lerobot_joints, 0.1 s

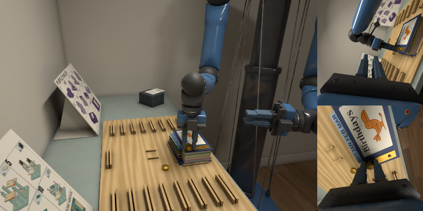R joints -8 10 95 0 -105 -18, 494 -156 85, 0 0 -100, -45 89 0, 24. L joints 1 -14 102 93 -67 4, 439 19 210, 41 -91 4, -10 -8 -99, 16. Torso joints 747. Base. Camera 1136 71 489, -82 -45 -36, -49 87 1
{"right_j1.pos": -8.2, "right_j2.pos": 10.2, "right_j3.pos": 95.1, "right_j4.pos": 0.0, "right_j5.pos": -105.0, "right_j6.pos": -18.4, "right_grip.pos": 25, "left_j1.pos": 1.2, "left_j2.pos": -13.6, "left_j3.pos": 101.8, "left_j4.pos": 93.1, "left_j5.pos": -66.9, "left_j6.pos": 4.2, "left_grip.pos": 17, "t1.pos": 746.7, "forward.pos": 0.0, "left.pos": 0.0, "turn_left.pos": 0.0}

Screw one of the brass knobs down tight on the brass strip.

{"right_j1.pos": -8.4, "right_j2.pos": 10.2, "right_j3.pos": 95.1, "right_j4.pos": -0.2, "right_j5.pos": -105.0, "right_j6.pos": 10.8, "right_grip.pos": 0, "left_j1.pos": 1.3, "left_j2.pos": -13.7, "left_j3.pos": 101.8, "left_j4.pos": 93.1, "left_j5.pos": -67.0, "left_j6.pos": 4.2, "left_grip.pos": 17, "t1.pos": 746.7, "forward.pos": -0.1, "left.pos": 0.0, "turn_left.pos": 0.0}
